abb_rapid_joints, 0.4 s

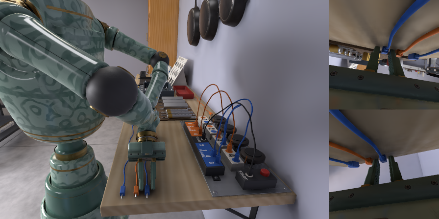R joints 74 18 -120 98 110 -143 48, 380 -233 838, 16 -77 -62, 98 21 -1, 21. L joints 76 9 -124 96 132 -135 71, 291 191 836, -15 77 -62, -98 -20 -1, 21. Torso joints 370. Base. Camera 462 -630 1214, -9 93 -34, 99 11 3
T_ROB_R: MoveAbsJ [74.4,18.2,-119.8,97.7,110.2,-143.2,47.7], vmax, fine, tool0;
T_ROB_R: g_MoveTo 20.7;
T_ROB_L: MoveAbsJ [76.1,8.9,-124.5,96.1,131.5,-135.1,70.7], vmax, fine, tool0;
T_ROB_L: g_MoveTo 20.7;
Set_torso [370.0];
Set_base [0.0,0.0,0.0];

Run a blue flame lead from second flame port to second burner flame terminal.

T_ROB_R: MoveAbsJ [74.3,18.2,-119.7,97.6,110.0,-143.1,47.5], vmax, fine, tool0;
T_ROB_R: g_MoveTo 0.0;
T_ROB_L: MoveAbsJ [76.0,9.0,-124.5,96.0,131.3,-135.1,70.6], vmax, fine, tool0;
T_ROB_L: g_MoveTo 0.0;
Set_base [0.0,-0.1,0.0];
